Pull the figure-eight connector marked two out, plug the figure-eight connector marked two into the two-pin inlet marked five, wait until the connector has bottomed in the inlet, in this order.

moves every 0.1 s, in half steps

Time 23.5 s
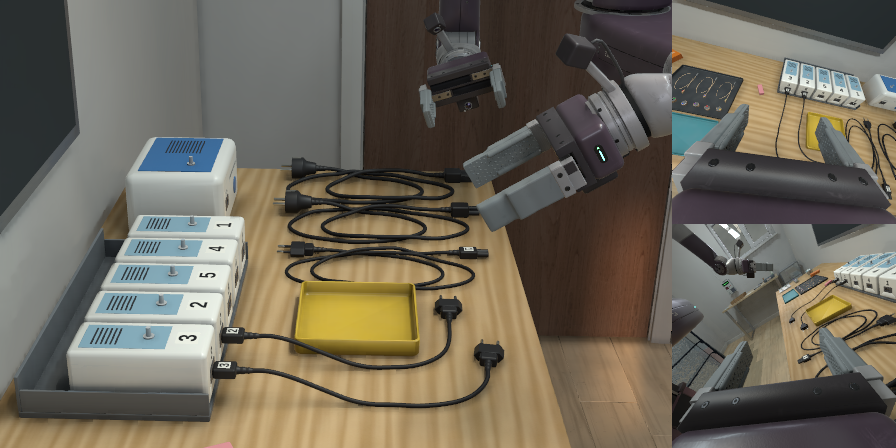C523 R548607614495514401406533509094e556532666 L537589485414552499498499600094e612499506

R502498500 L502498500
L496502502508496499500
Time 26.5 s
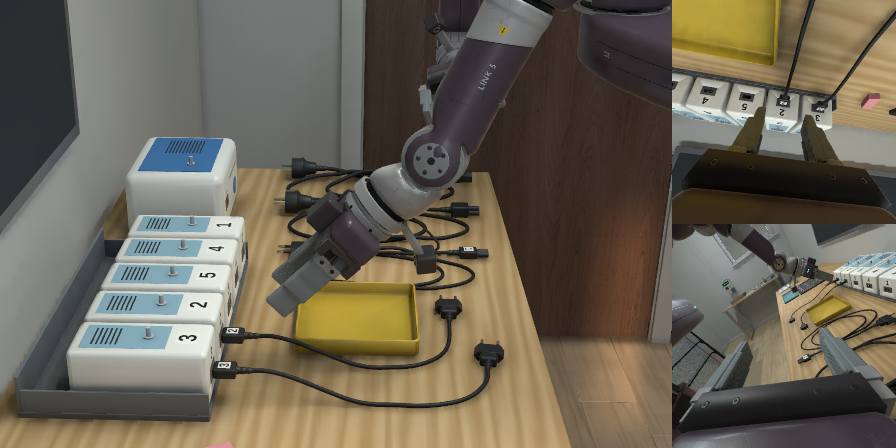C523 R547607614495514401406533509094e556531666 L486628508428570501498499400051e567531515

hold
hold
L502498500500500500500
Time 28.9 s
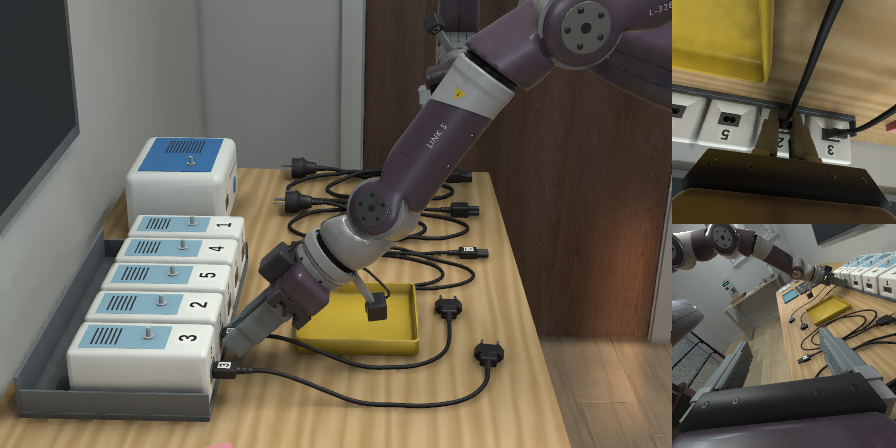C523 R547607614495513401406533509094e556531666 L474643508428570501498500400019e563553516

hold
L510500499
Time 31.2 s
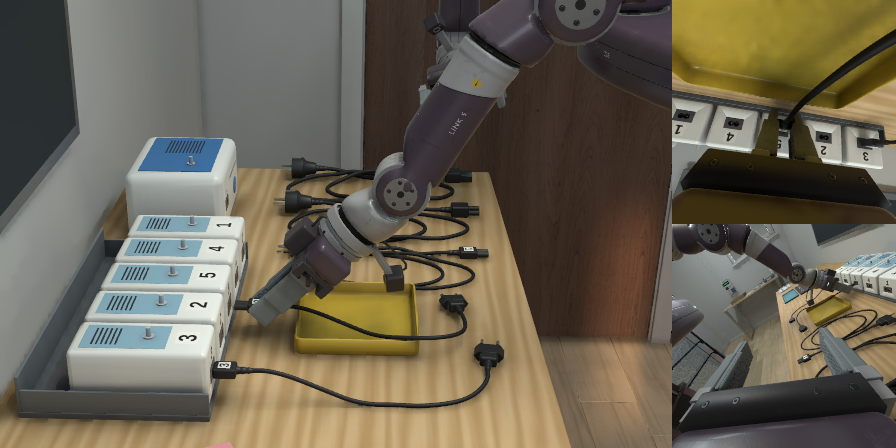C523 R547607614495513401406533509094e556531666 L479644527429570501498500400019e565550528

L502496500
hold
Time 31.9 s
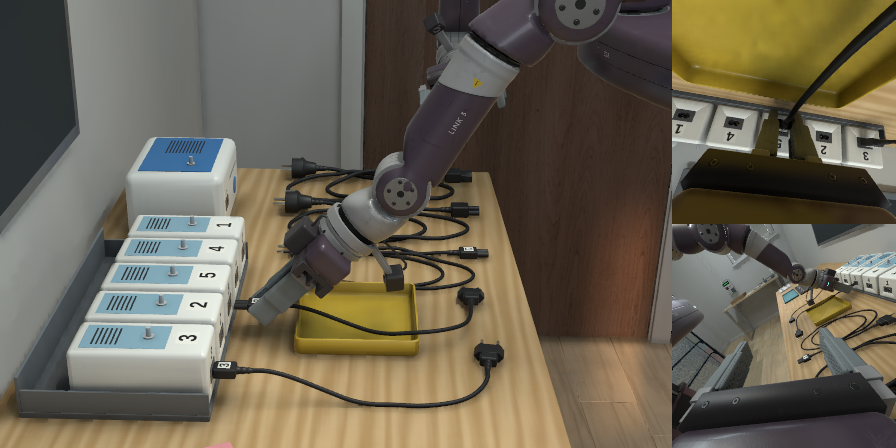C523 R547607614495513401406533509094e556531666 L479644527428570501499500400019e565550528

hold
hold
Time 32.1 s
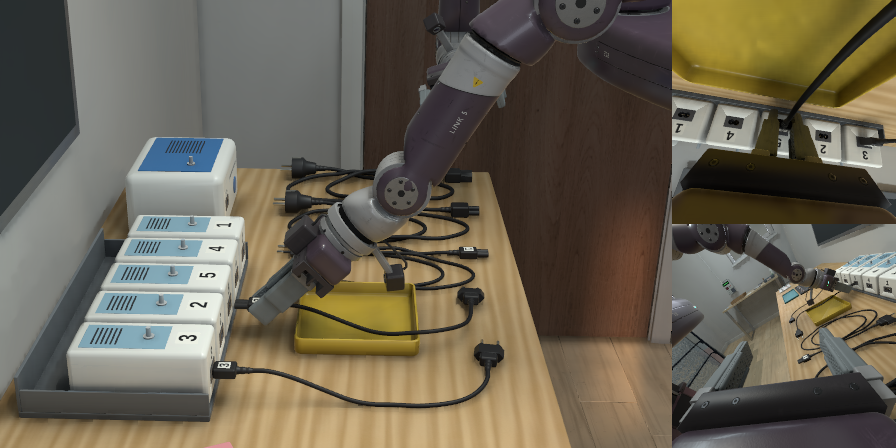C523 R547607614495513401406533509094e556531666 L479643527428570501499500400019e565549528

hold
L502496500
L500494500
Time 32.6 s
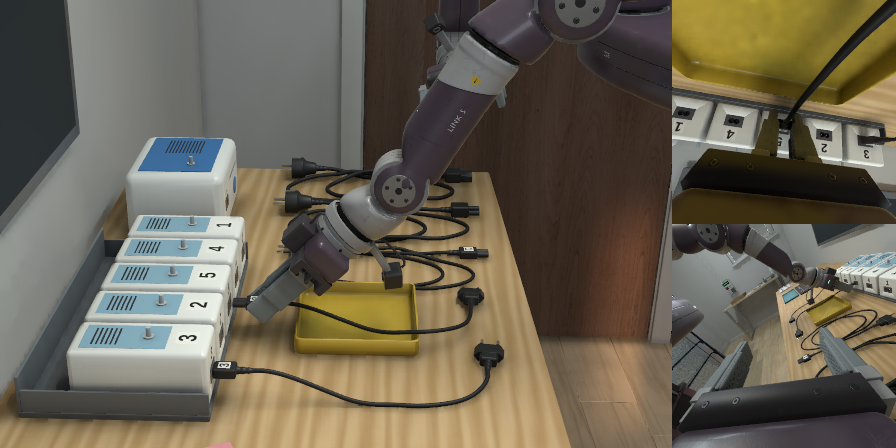C523 R547607614495513401406533509094e556531666 L479643527428570501499500400019e565549528

L490498499
L490498499
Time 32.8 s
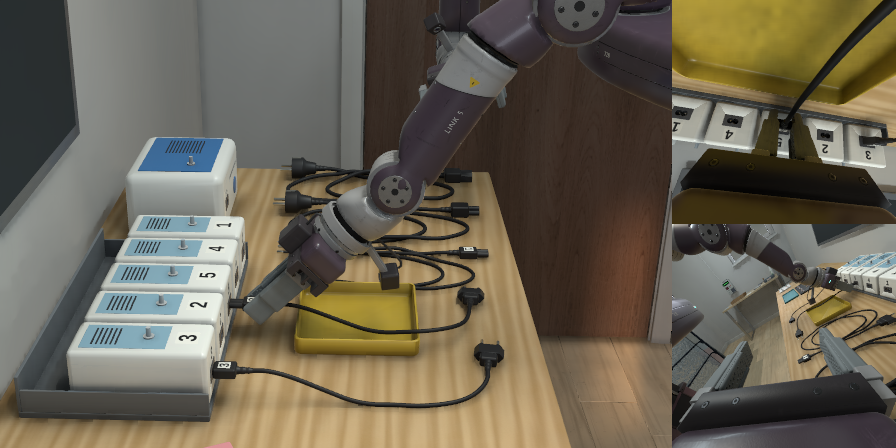C523 R548607614495514401406533509094e556531666 L478643527429570501499500400019e564550528

hold
hold
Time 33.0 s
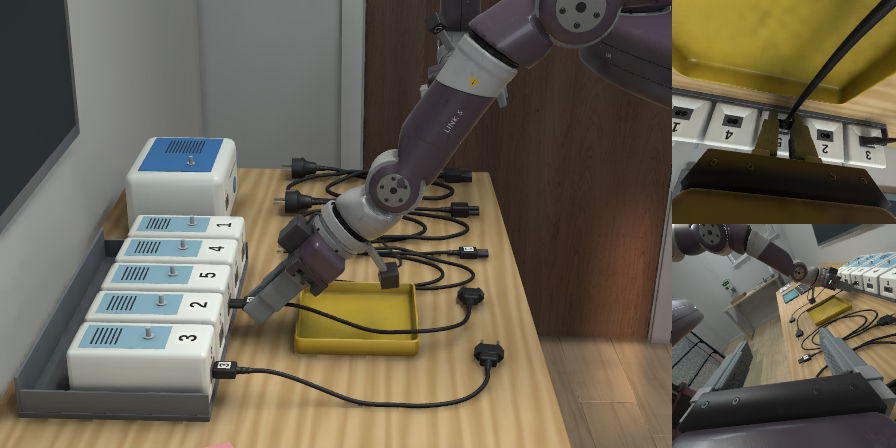C523 R548606614495513401406533509094e556531666 L478643527429570501499500400019e564551528

hold
L502496500
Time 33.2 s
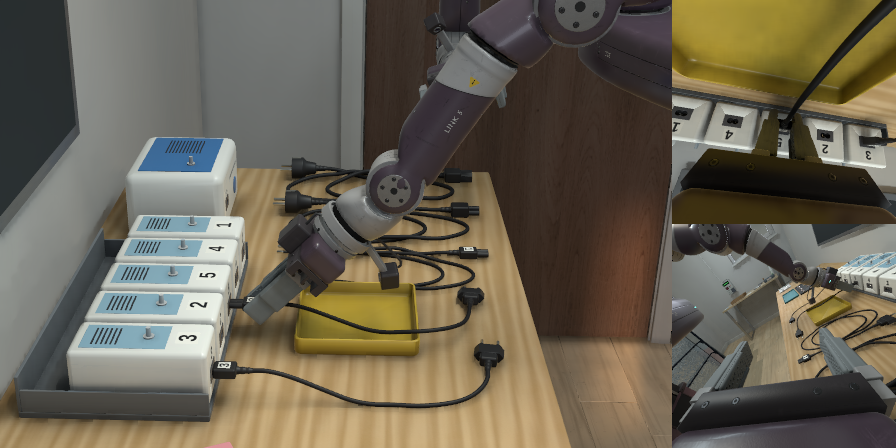C523 R548607614495513401406533509094e556531666 L478643527429570501499500400019e564550528

L512496499
L518498500
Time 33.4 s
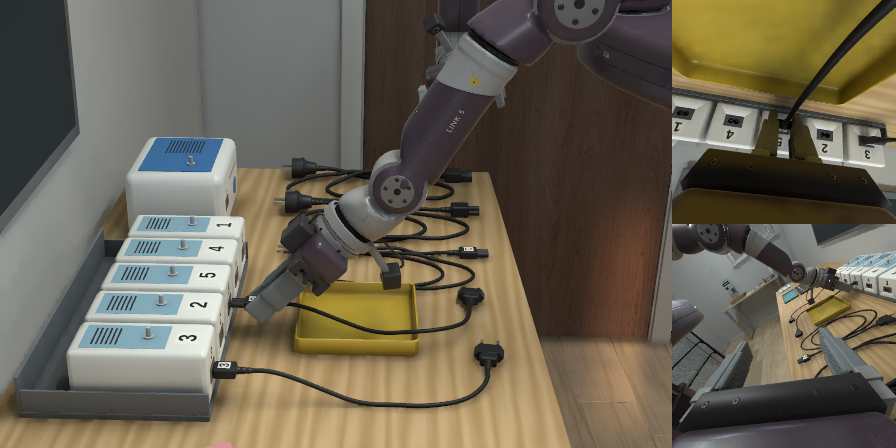C523 R547607614495513401406533509094e556531666 L479643527428570501499500400019e564549528

L518498500
L508498499
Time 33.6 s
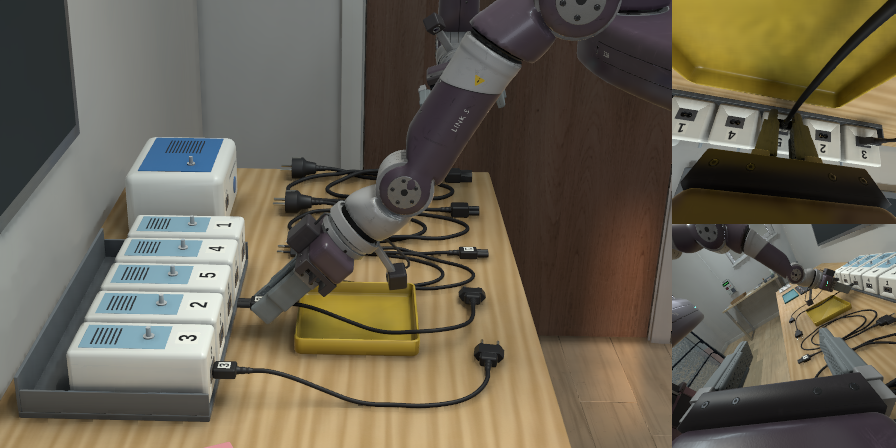C523 R547607614495513401406533509094e556531666 L480643527428570501499500400019e565548528

L500498498
L498498498
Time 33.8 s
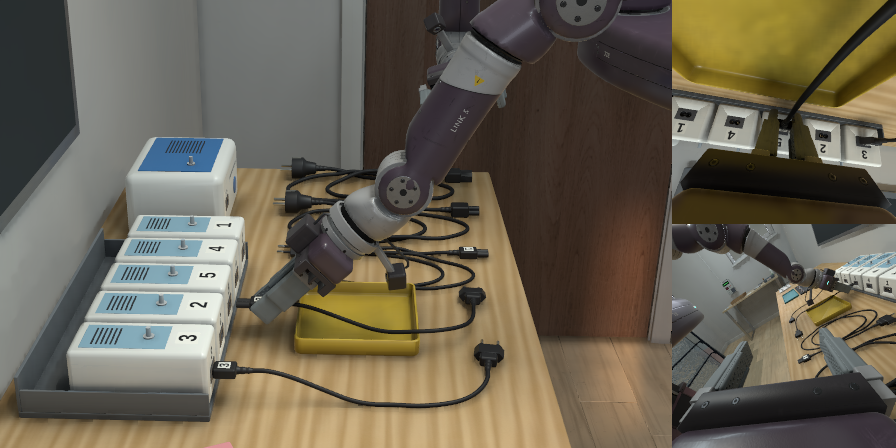C523 R548607614495513401406533509094e556531666 L480643527428570501499500400019e565549528

L498498500
L494498501
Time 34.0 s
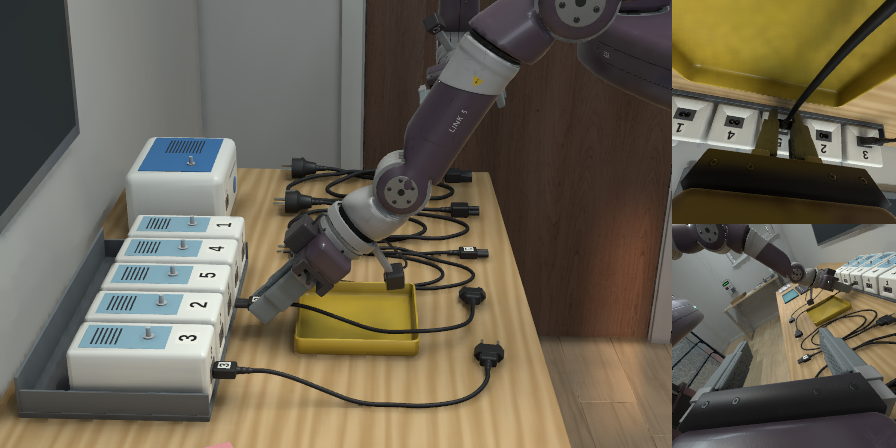C523 R547607614495514401406533509094e556531666 L479643527428570501499500400019e565549528

L492498499
L490496499
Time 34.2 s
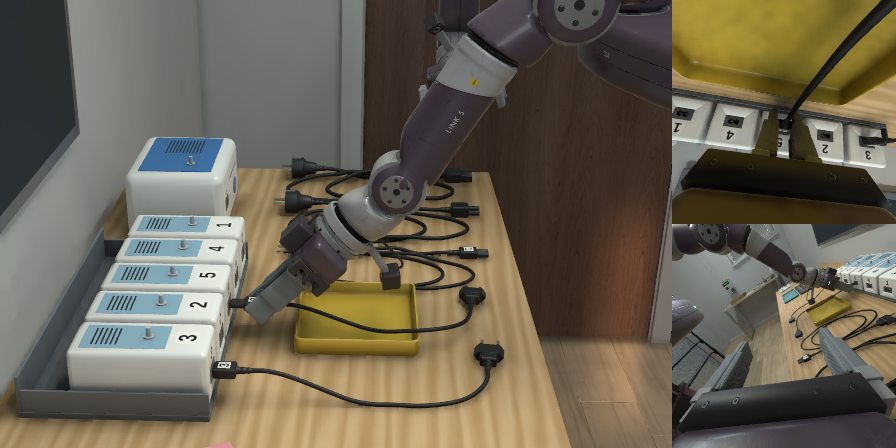C523 R547607614495514401406533509094e556531666 L478643527428570501499500400019e564550528

L492496499
L494496499
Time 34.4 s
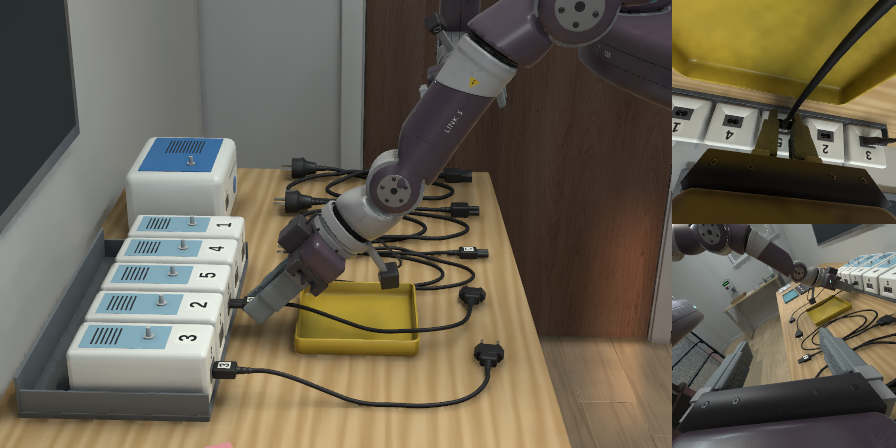C523 R548606614495513401406533509094e556531666 L478643527429570501499500400019e564550528

hold
hold
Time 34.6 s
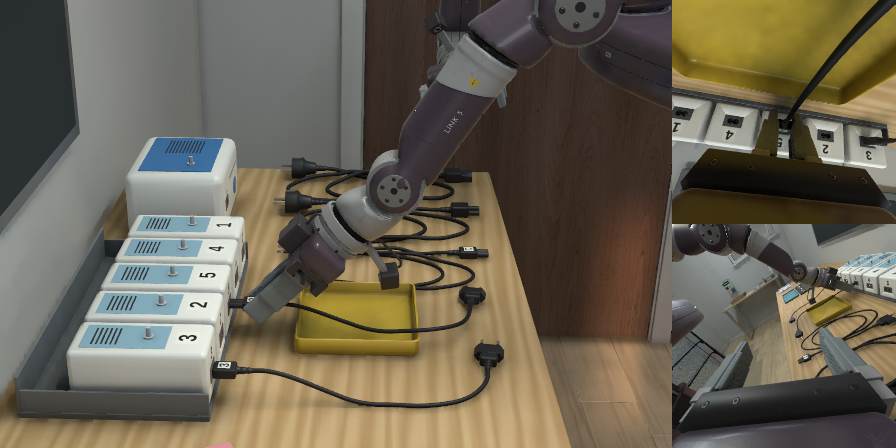C523 R548607614495513401406533509094e556531666 L478643527429570501499500400019e564550528

L502498500
L512498499
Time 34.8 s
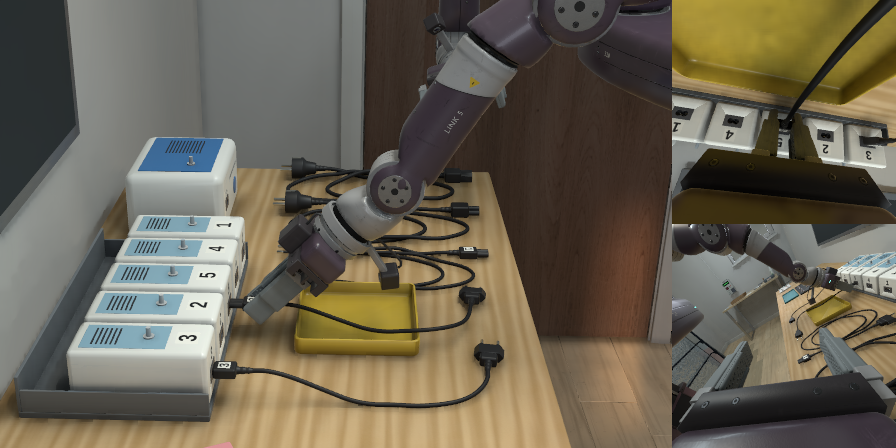C523 R547607614495513401406533509094e556531666 L478643527428570501499500400019e564550528

L518498498
L516498498
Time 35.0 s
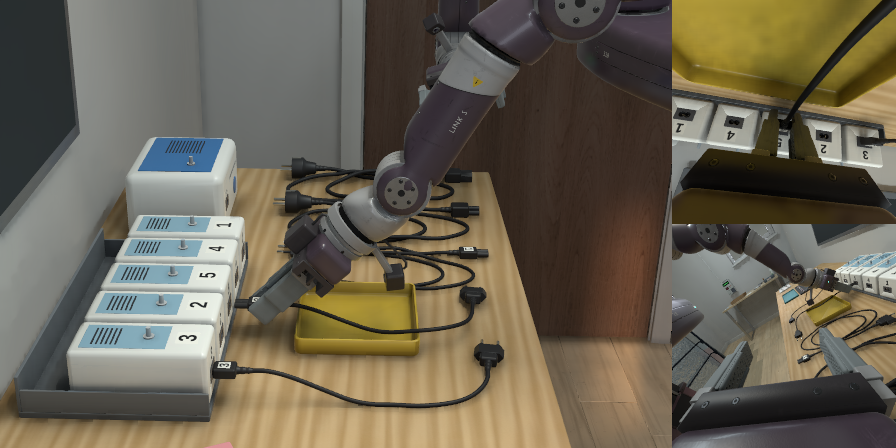C523 R547607614495513401406533509094e556531666 L480643527428570501499500400019e565549528

L508498499
L500498500
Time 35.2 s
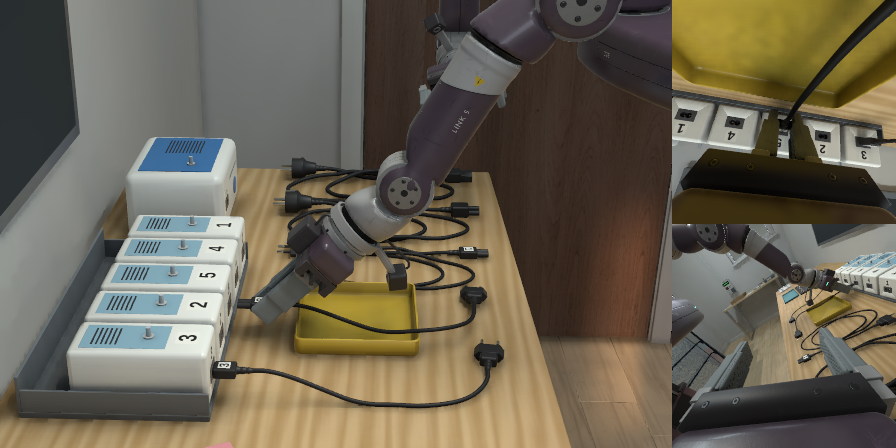C523 R548607614495513401406533509094e556531666 L480643527428570501499500400019e565549528

L498498500
L498498500
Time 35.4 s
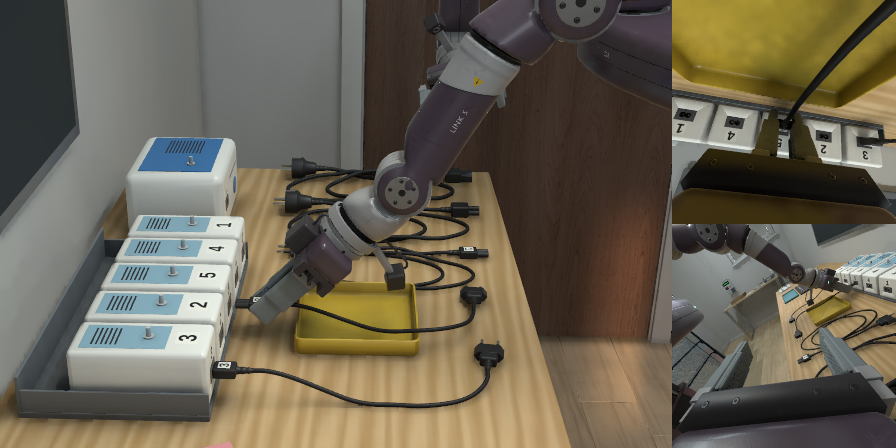C523 R547607614495514401406533509094e556531666 L479643527428570501499500400019e565549528

L494498499
L492498499
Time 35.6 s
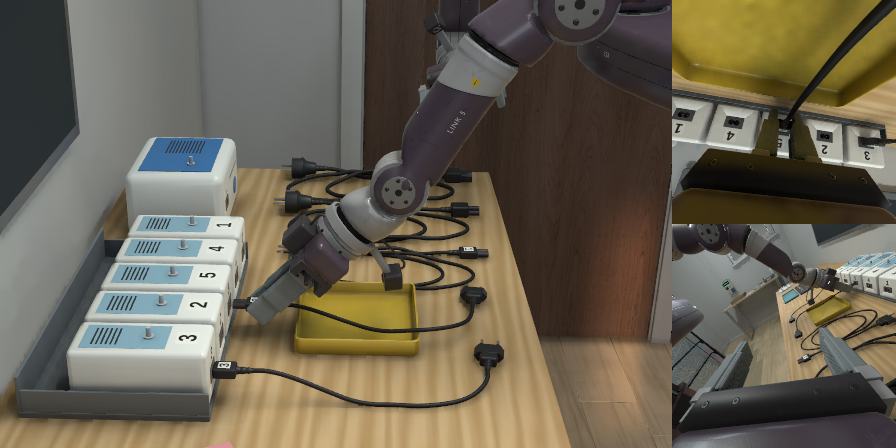C523 R547607614495514401406533509094e556531666 L478643527429570501498500400019e565550528

L490496499
L492496499
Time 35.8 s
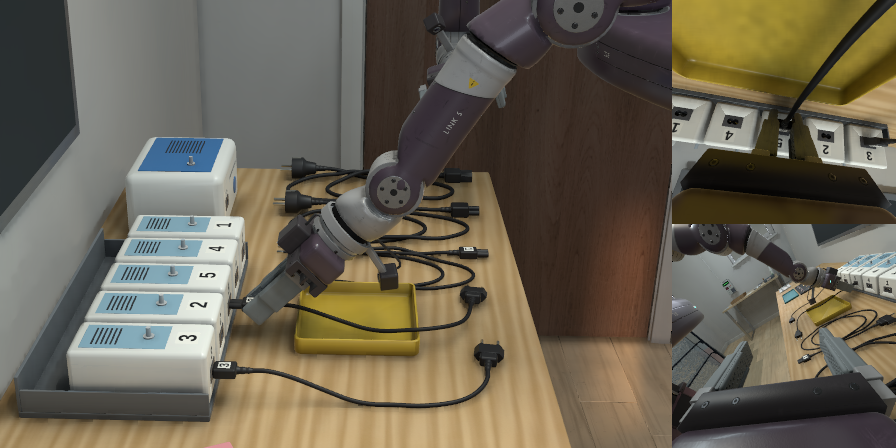C523 R547607614495514401406533509094e556531666 L477643527429570501499500400019e564550528

L494496499
hold
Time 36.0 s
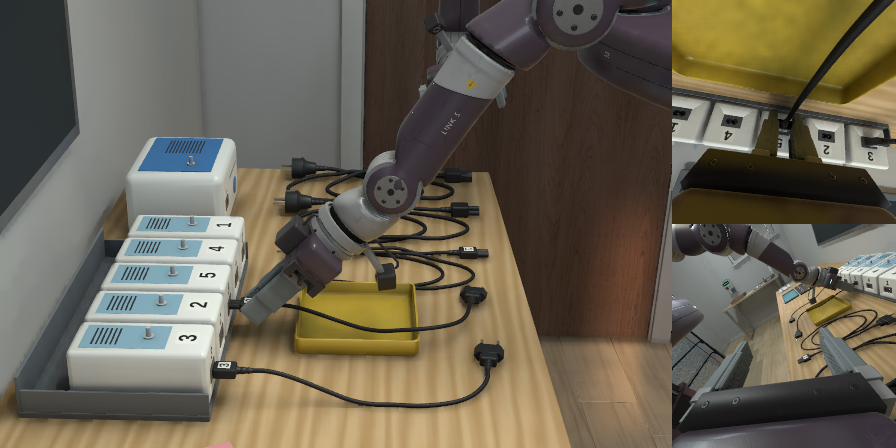C523 R547607614495514401406533509094e556531666 L477643527429570501499500400019e564551528

L500496500
hold
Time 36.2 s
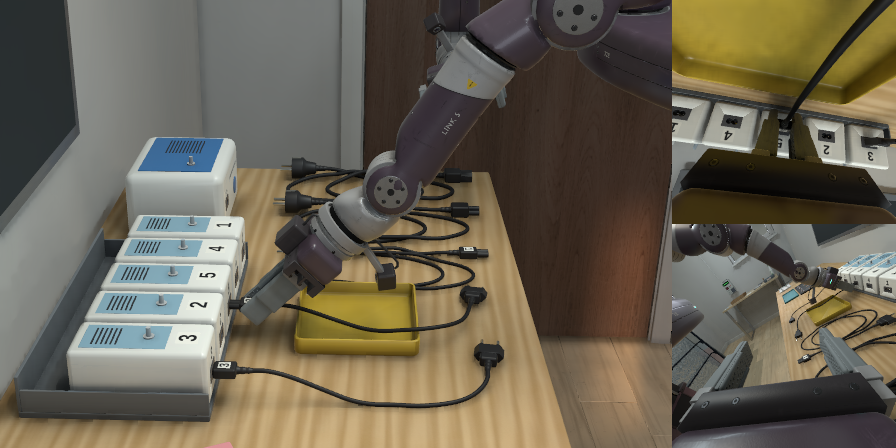C523 R547607614495514401406533509094e556531666 L477643527429570501499500400019e564551528

L498496500
L492496499
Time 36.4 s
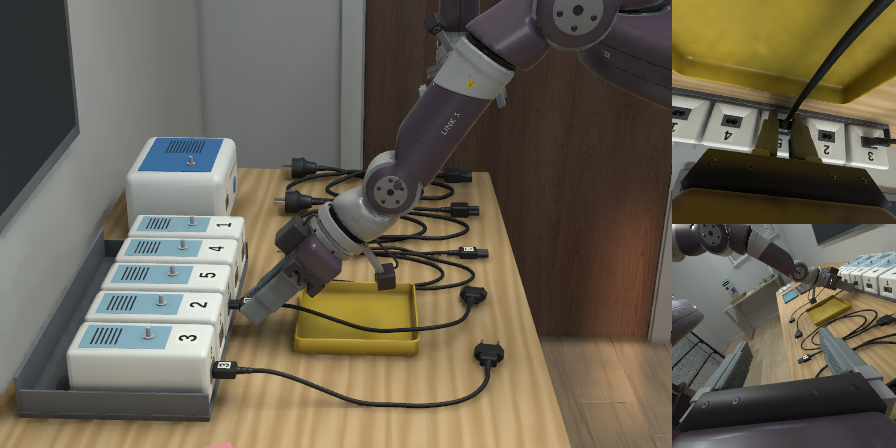C523 R548607614495514401406533509094e556531666 L477643527429570501499500400019e564551528

L486496500
L480496500
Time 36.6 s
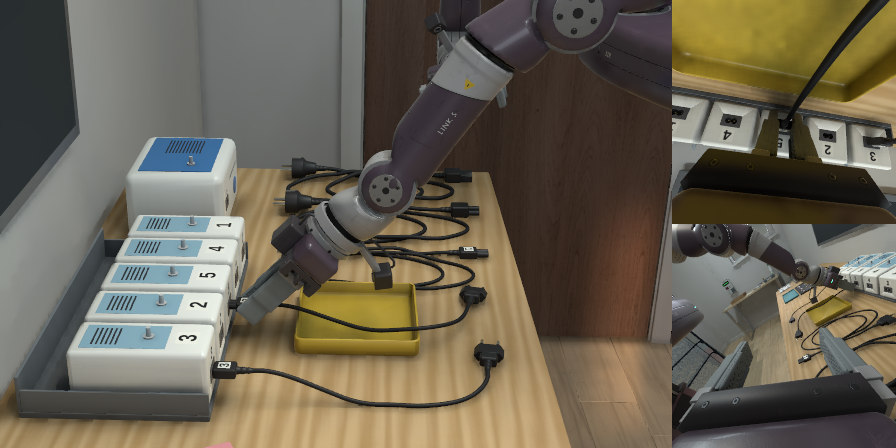C523 R548606614495513401406533509094e556531666 L475643527429571501499500400019e564552528

L478496501
L476496499
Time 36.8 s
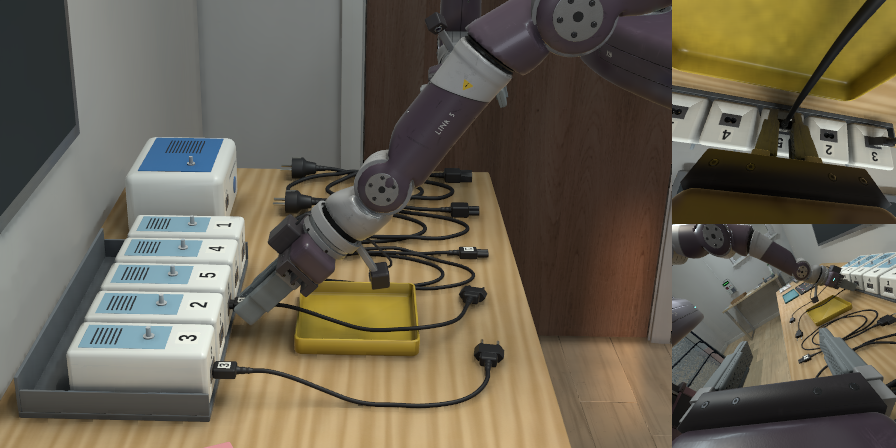C523 R548606614495513401406533509094e556531666 L475643527429571501499500400019e564553528

L474496499
L474496499
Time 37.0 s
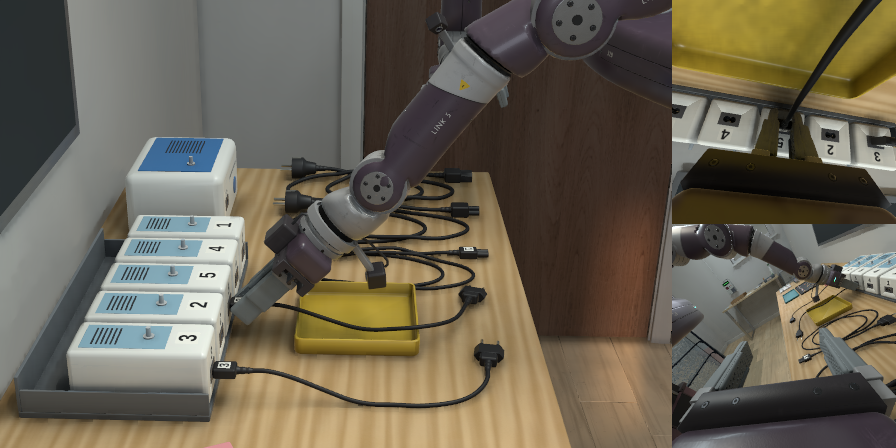C523 R548606614495513401406533509094e556532666 L474643527429571501499500400019e563554528

L478496499
L478496499
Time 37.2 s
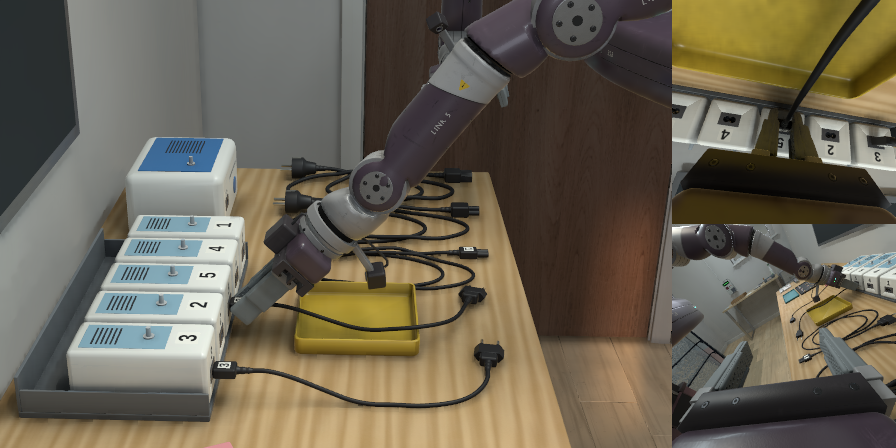C523 R548606614495513401406533509094e556532666 L474643527429571501499500400019e563554528

hold
hold
